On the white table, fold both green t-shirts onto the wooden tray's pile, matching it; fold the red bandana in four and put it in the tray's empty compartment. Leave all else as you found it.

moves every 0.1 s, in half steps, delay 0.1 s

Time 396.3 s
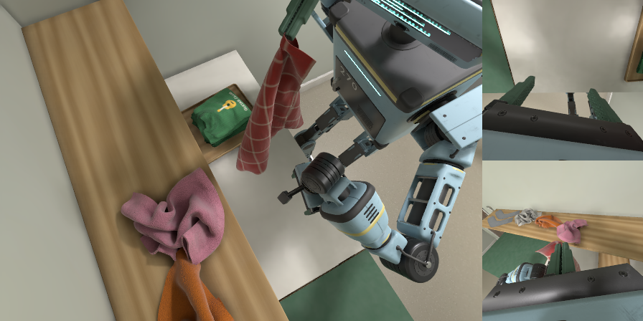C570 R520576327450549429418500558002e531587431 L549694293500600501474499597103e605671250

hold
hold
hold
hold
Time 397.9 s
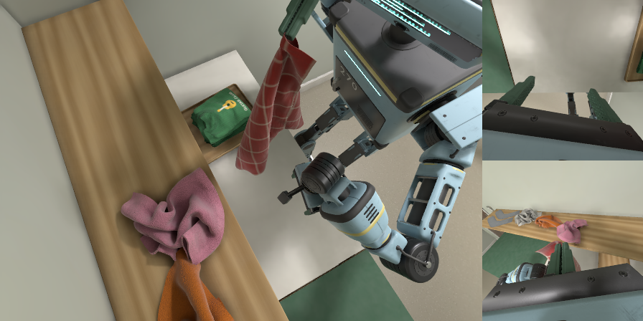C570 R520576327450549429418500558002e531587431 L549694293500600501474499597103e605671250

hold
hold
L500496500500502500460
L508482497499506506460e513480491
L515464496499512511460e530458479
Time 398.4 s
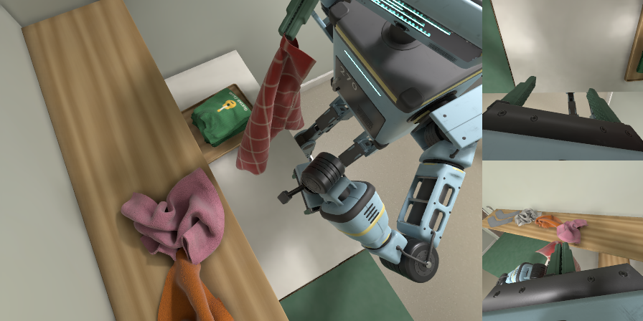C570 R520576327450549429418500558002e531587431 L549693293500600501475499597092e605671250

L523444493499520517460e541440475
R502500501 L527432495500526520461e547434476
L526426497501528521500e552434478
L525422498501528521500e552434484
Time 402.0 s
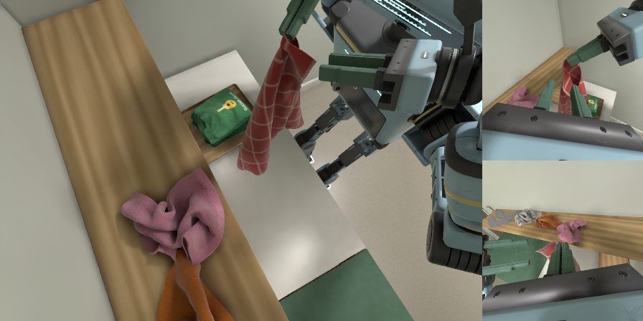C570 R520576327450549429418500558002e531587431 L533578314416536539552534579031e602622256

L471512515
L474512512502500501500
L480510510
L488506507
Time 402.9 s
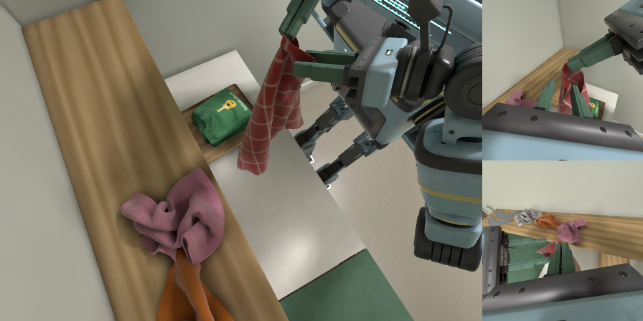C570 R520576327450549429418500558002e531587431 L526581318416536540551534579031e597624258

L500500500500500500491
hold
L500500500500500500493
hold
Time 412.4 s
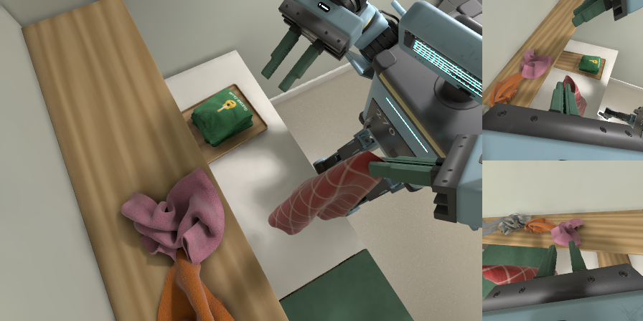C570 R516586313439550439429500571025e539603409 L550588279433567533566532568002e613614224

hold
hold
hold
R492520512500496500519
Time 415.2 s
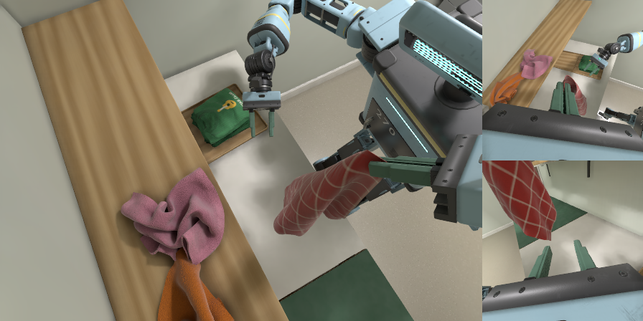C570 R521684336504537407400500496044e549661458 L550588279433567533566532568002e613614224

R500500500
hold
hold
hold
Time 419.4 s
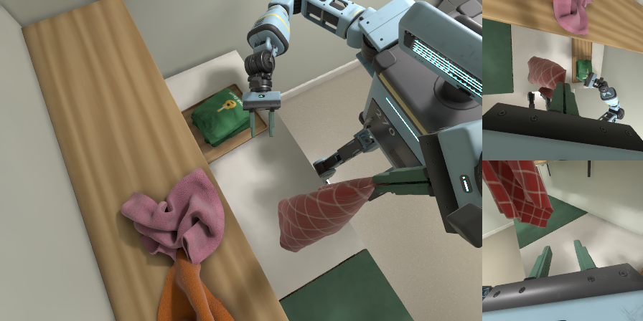C570 R521684336504537407400500495044e549661458 L553591273459590518468467589002e617599233

L502502496505474489500
L502504496505474489500
L502504496505476489500
L503504495505476489500
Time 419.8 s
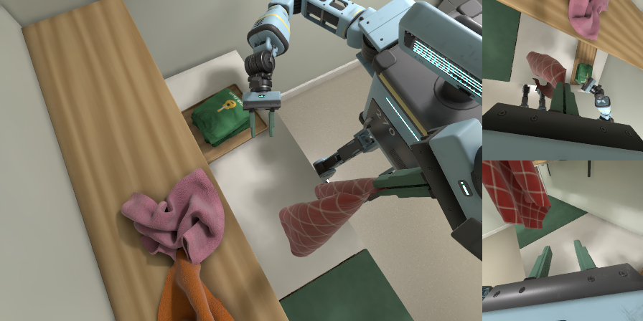C570 R521684336504537407400500495044e549661458 L553591272463592515450467580002e617598235

L503502495504474491500
L503502495504474491500
L503502495505474489500
L502504496505474489500
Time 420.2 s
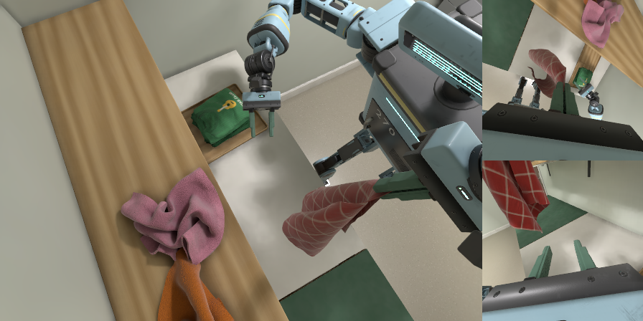C570 R521684336504537407400500495044e549661458 L554592271467594512434468568002e617596237

L502504496504476491500e503490508
L503504495505476489500
L503502495505474489500e510484511
L502504496505474489500
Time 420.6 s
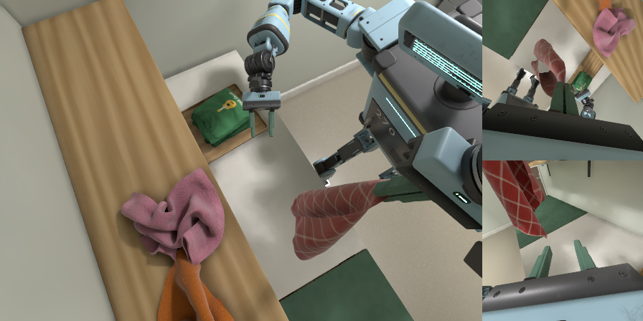C570 R521684336504537407400500495044e549661458 L554593270473596510420471553002e617595238

L502502496504474491500e510486511
L503504495504474491500
L503504495504476491500e508486511
L502502496504482491500
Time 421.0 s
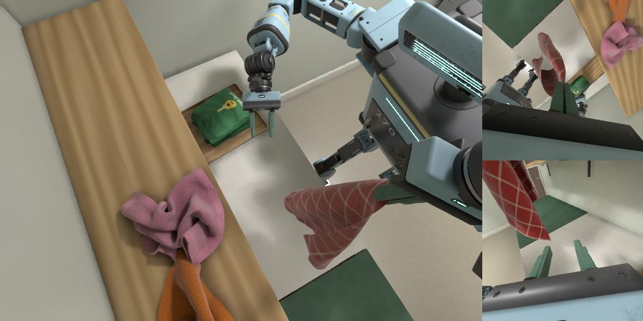C570 R521684336504537407400500495044e549661458 L555594269478597509410476535002e619592241

L501502498503488495500
L500502500502492496500
hold
hold
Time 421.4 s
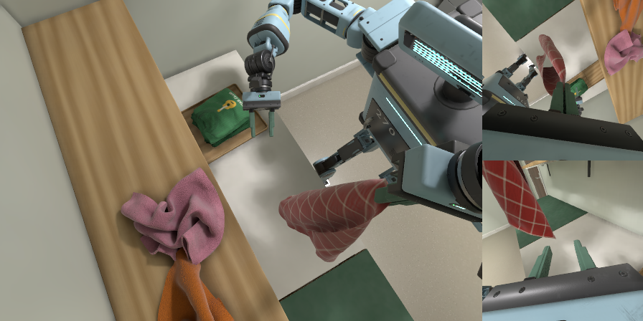C570 R521684336504537407400500495044e549661458 L555594269481598509405480525002e619591242

hold
hold
hold
hold
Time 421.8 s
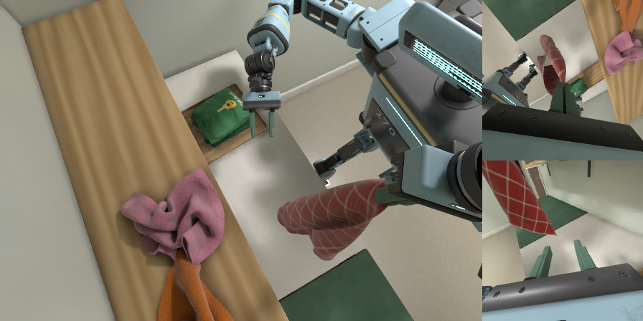C570 R521684336504537407400500495044e549661458 L555594269481598509405480525002e619591242

hold
hold
hold
hold
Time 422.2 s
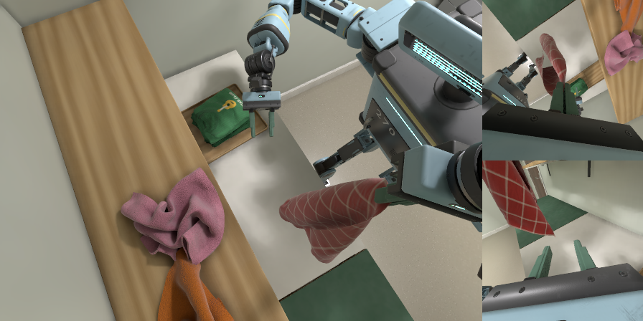C570 R521684336504537407400500495044e549661458 L555594269481598509405480525002e619591242

hold
hold
hold
hold
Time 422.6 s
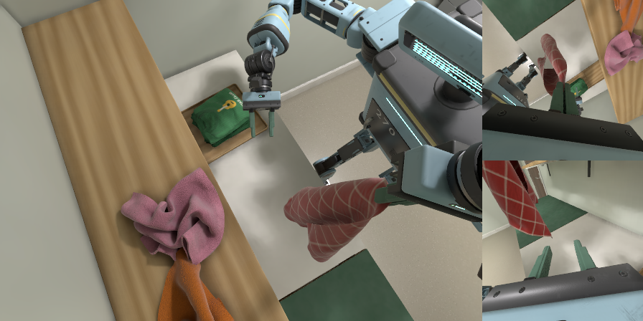C570 R521684336504537407400500495044e549661458 L555594269481598509405480525002e619591242

hold
hold
hold
hold
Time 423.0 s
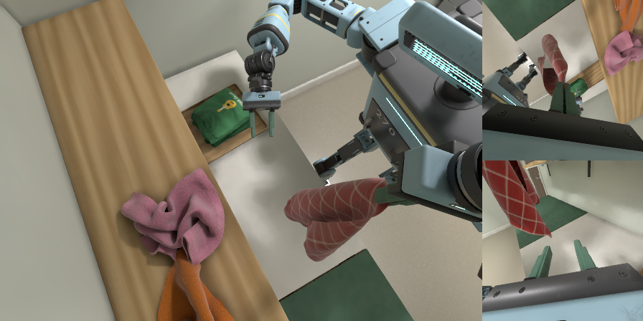C570 R521684336504537407400500495044e549661458 L555594269481598509405480525002e619591242

hold
hold
hold
hold
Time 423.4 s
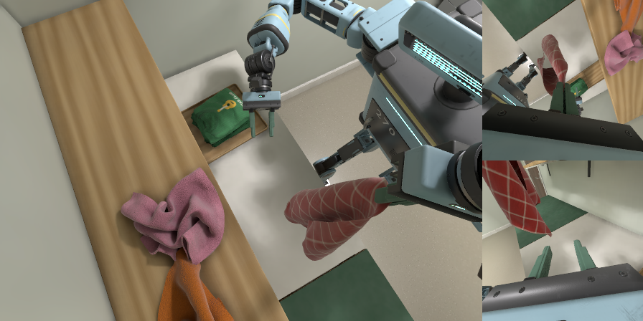C570 R521684336504537407400500495044e549661458 L555594269481598509405480525002e619591242

hold
hold
hold
hold
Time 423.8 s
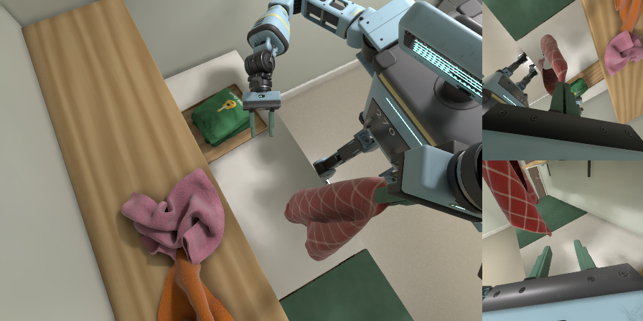C570 R521684336504537407400500495044e549661458 L555594269481598509405480525002e619591242

hold
hold
hold
hold
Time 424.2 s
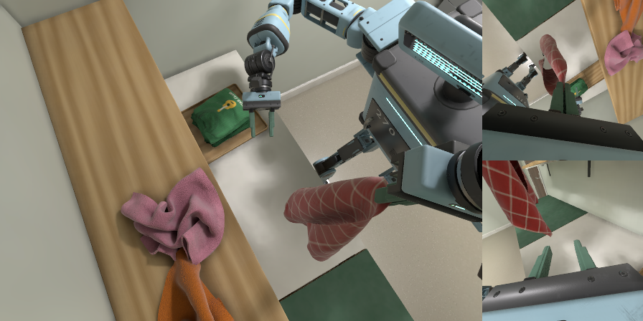C570 R521684336504537407400500495044e549661458 L555594269481598509405480525002e619591242

hold
hold
hold
hold
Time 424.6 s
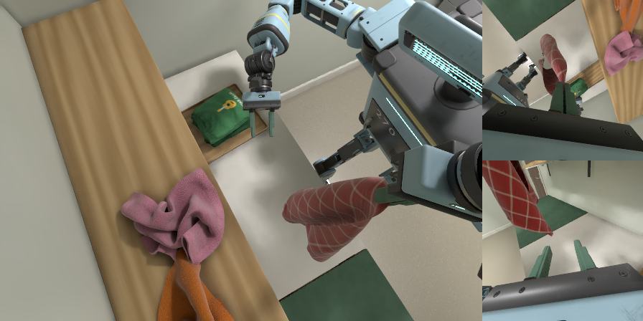C570 R521684336504537407400500495044e549661458 L555594269481598509405480525002e619591242

hold
hold
hold
hold
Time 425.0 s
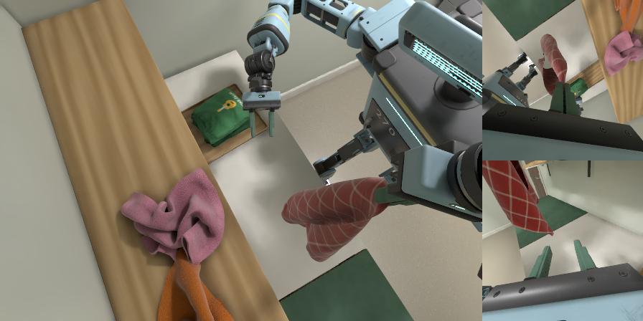C570 R521684336504537407400500495044e549661458 L555594269481598509405480525002e619591242

hold
hold
hold
hold
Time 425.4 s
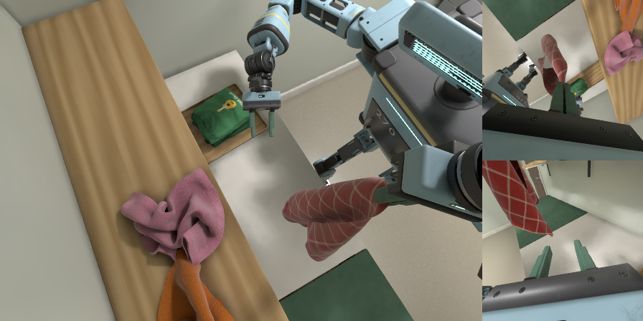C570 R521684336504537407400500495044e549661458 L555594269481598509405480525002e619591242

hold
hold
hold
hold
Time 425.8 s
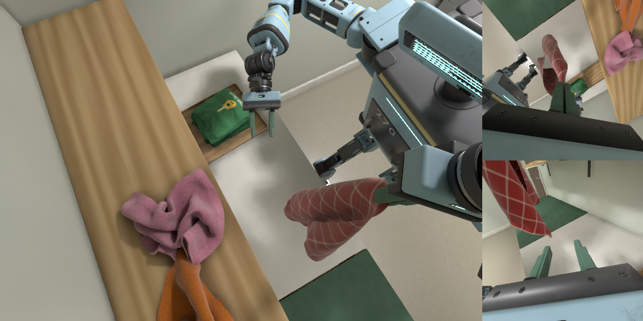C570 R521684336504537407400500495044e549661458 L555594269481598509405480525002e619591242

hold
hold
L499500497496500500500e508492506
L496502494489500499500e507486512
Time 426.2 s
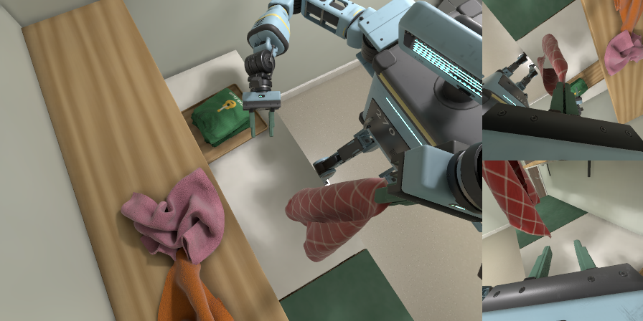C570 R521684336504537407400500495044e549661458 L555594269481598508405480525002e619591242

L495504491482498500500
L494506490478498499500
L492506489478498499500e503486521
L493504488478498499500e505484522
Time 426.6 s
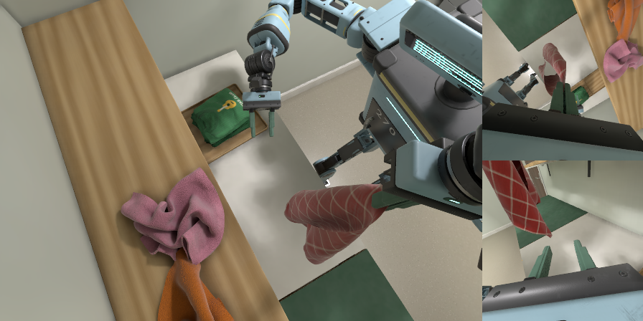C570 R521684336504537407400500495044e549661458 L554595267482598495405484527002e620588245

L494504489478498501500e504488520
L494504489476498500500e500492518
L494504489477498498500e499492517
L494502489478498499500
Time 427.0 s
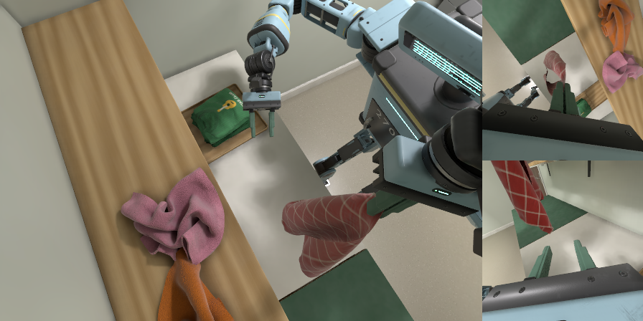C570 R521684336504537407400500495044e549661458 L553596264482596479405489527002e621586249

L493504488478498499500
L493504488478498501500
L494504490478498501500
L494504490478498499500
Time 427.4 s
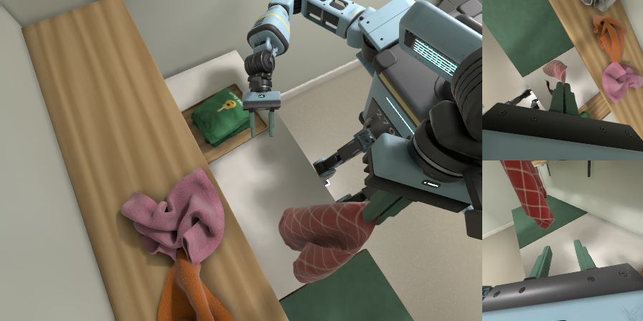C570 R521684336504537407400500495044e549661458 L551597261483591463404493527002e620584252

L494502490478498499500
L494502489478498499500
L494502489478498501500
L494502489476498500500
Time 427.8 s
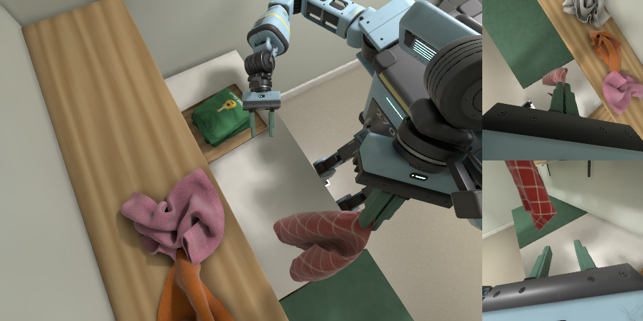C570 R521684336504537407400500495044e549661458 L550597259485585449404498527002e620584255

L494502490477498498500
L494502490478498499500
L494502490478498499500
L494500490478498499500
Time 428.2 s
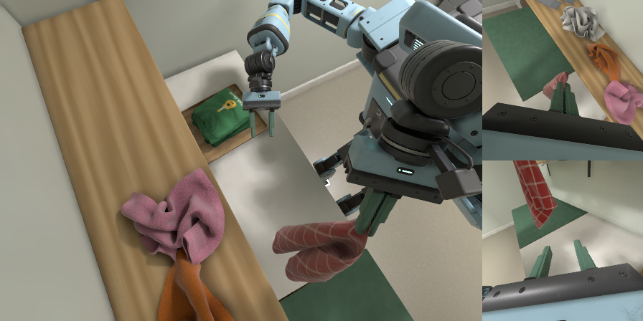C570 R521684336504537407400500495044e549661458 L548597257486575435403503525002e619583257

L495500491482498500500
L496500494488500501500
hold
L500500500498500499500
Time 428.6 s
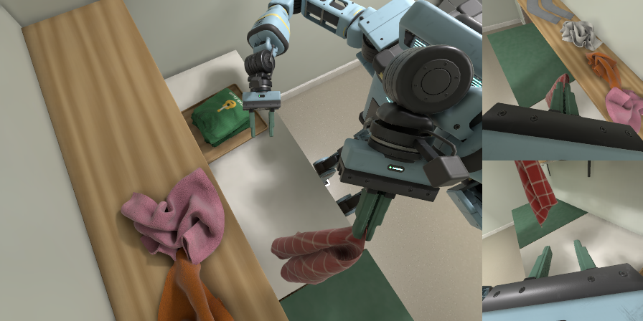C570 R521684336504537407400500495044e549661458 L547598255486567427403506524002e619583259

hold
L500500500
hold
hold
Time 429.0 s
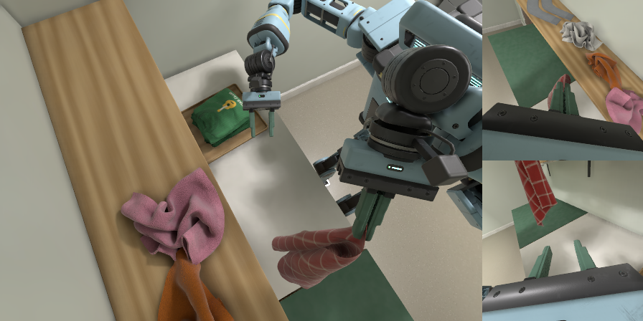C570 R521684336504537407400500495044e549661458 L548598255487567427403507524002e619583259

hold
hold
hold
hold
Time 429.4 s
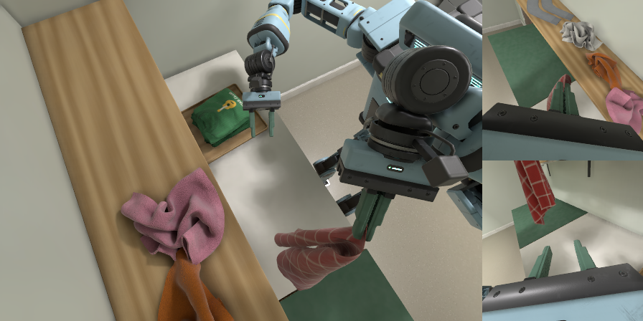C570 R521684336504537407400500495044e549661458 L548598255487567427403507524002e619583259

hold
hold
hold
hold
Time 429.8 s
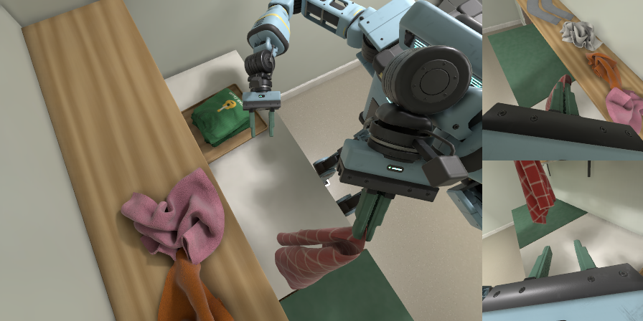C570 R521684336504537407400500495044e549661458 L548598255487567427403507524002e619583259

hold
hold
hold
hold
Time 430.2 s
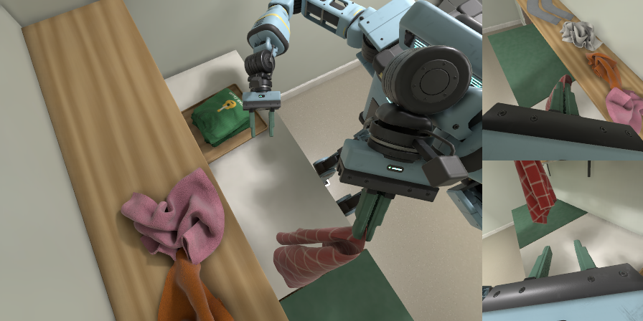C570 R521684336504537407400500495044e549661458 L548598255487567427403507524002e619583259

hold
hold
hold
hold
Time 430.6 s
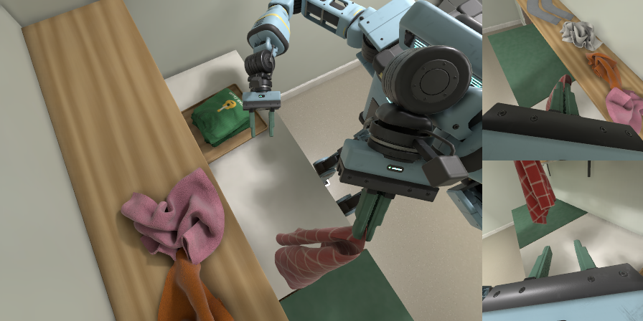C570 R521684336504537407400500495044e549661458 L548598255487567427403507524002e619583259

hold
hold
hold
hold
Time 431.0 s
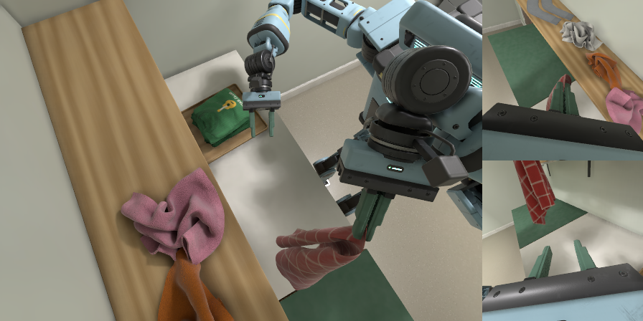C570 R521684336504537407400500495044e549661458 L548598255487567427403507524002e619583259

hold
hold
hold
hold
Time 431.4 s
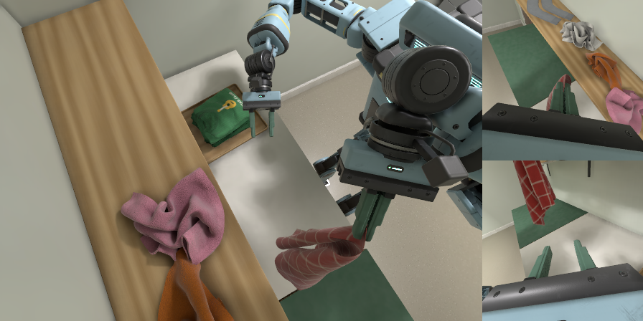C570 R521684336504537407400500495044e549661458 L548598255487567427403507524002e619583259

hold
hold
hold
hold
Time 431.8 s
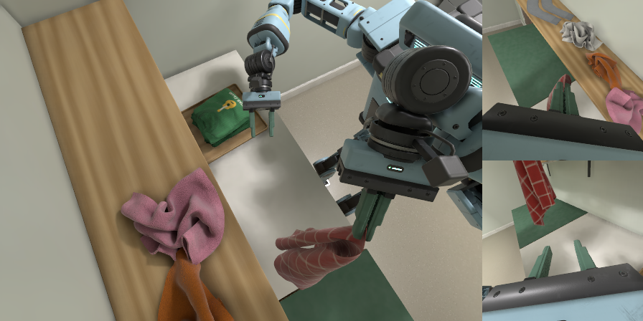C570 R521684336504537407400500495044e549661458 L548598255487567427403507524002e619583259

hold
hold
hold
hold
hold
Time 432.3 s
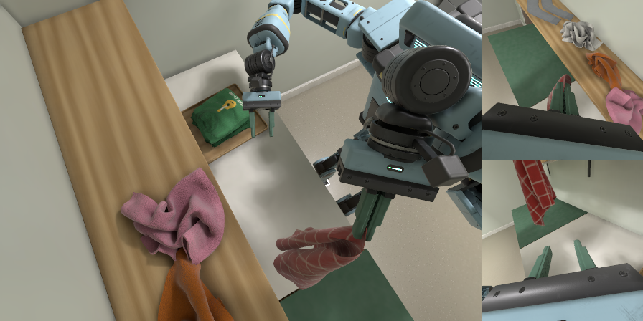C570 R521684336504537407400500495044e549661458 L548598255487567427403507524002e619583259

hold
hold
hold
hold
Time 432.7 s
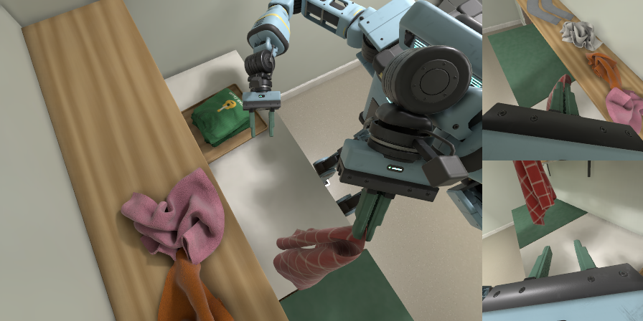C570 R521684336504537407400500495044e549661458 L548598255487567427403507524002e619583259

hold
hold
hold
hold
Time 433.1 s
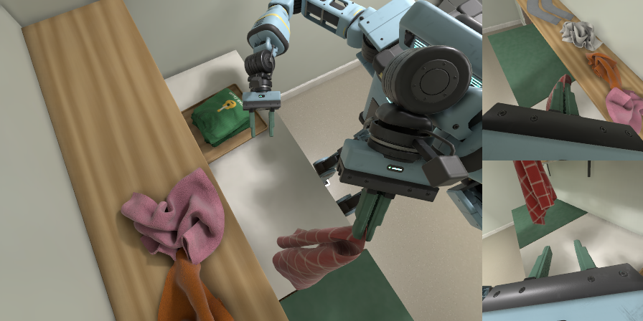C570 R521684336504537407400500495044e549661458 L548598255487567427403507524002e619583259

hold
hold
hold
hold
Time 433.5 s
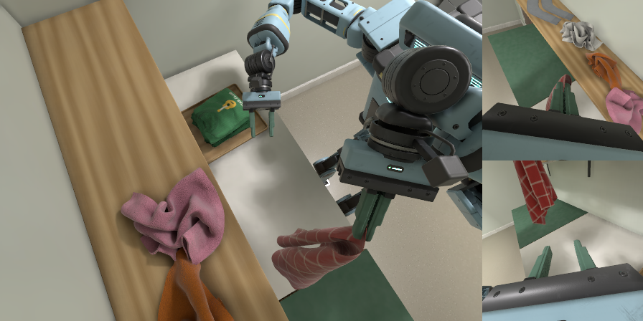C570 R521684336504537407400500495044e549661458 L548598255487567427403507524002e619583259

hold
R509504485497502501495
R519508465495506502500
R527508453493508501500
R528508449491510500500e474494475
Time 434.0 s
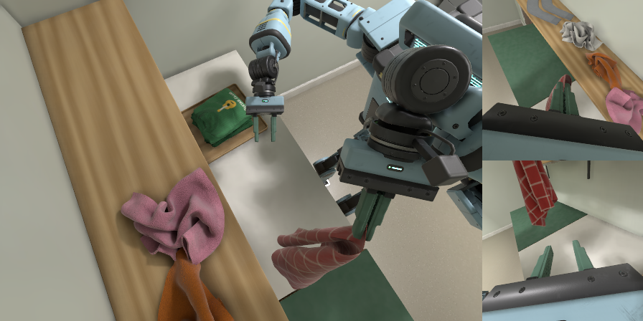C570 R524685331501535406400499498039e548661456 L548598255487567427403507524002e619583259

R527508453491508500500e473486474
R524506463491506500500e479498475
R521506470494506499500e487522481
R521508470496504500500
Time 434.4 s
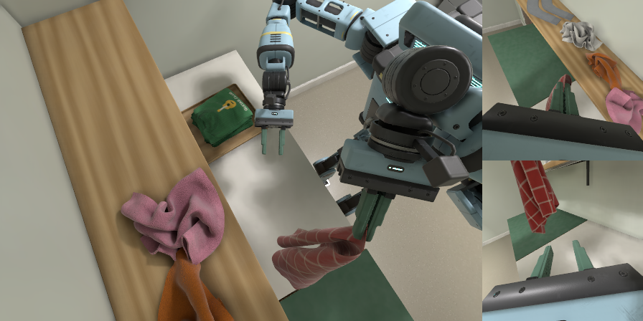C570 R529687322496529404400499504039e543661451 L548597255487567427403506524002e619583259

R518506466496506500500
R522506457491508500500 L500498500
R529510447488510501500
R533512440488512501500
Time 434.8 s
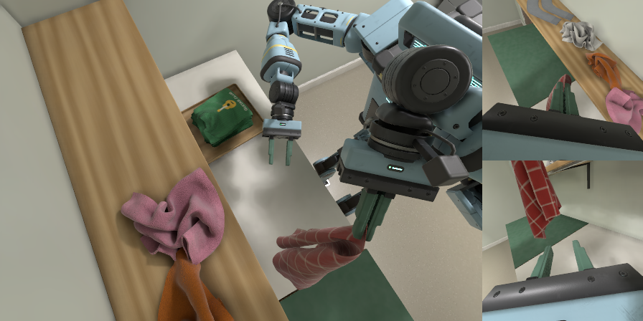C570 R534688313492524403400499508039e541673445 L548597255487567427403506524002e619583259

R534512437488514501500e528630427
R536512437488514503500e548638417
R535510439488514503500e565632413
R527510451489512499500e564604426
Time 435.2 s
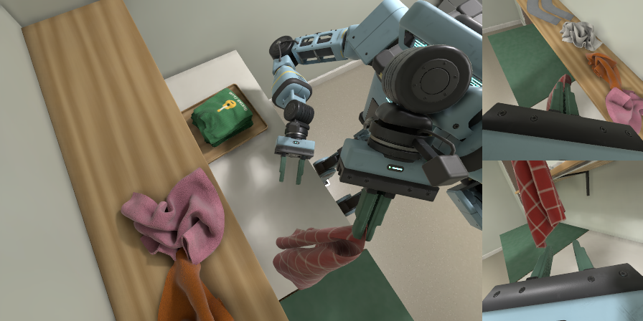C570 R542691300482515403402499518039e546700430 L547598255487567427403507524002e619583259

R519506465494508499500e552570445
R510506483497504501500
hold
hold
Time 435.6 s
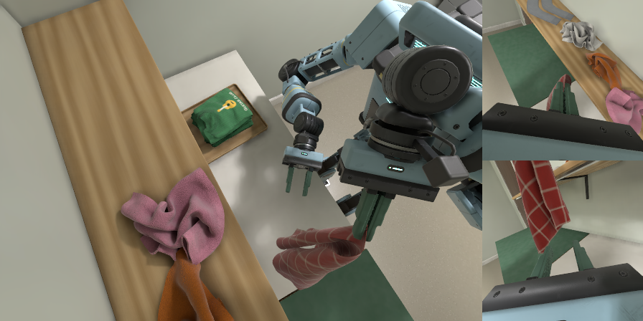C570 R545692293478511403403500523039e557716417 L548597255487567427403506524002e619583259

R500500500
hold
hold
hold
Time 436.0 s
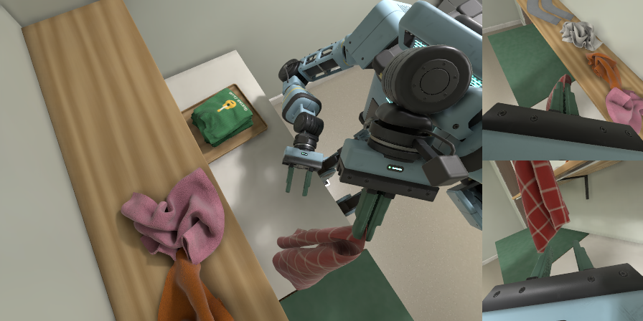C570 R545692293478511403403500523039e557716417 L548598255487567427403507524002e619583259

hold
hold
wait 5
R500504496493502506491e542534486
R500506491489506510500e585562474
